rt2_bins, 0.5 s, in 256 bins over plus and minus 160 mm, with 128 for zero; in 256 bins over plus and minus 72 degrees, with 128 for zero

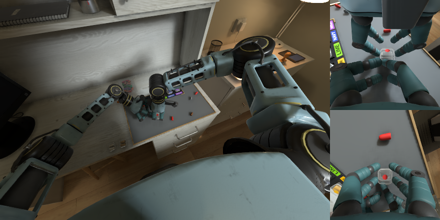R 416 -113 36, 0 1 -100, -87 50 1, 17, tips 19 -17 129, 19 16 129, -19 23 130, -19 -23 131. L 443 -77 29, -37 -64 -67, -87 50 0, 0, tips 1 0 132, 19 -13 105, -19 -13 106, -19 12 105. Base. Head -22 57. Camera 119 -27 563, 50 -20 -84, -37 -93 0

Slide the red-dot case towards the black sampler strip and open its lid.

0 125 123 129 168 106 123 189 128 118 132 128 144 134 128 143 134 128 113 134 127 126 127 128 128 128 255 128 128 128 128 128 128 128 128 128 128 128 128 128 128 128 128 128
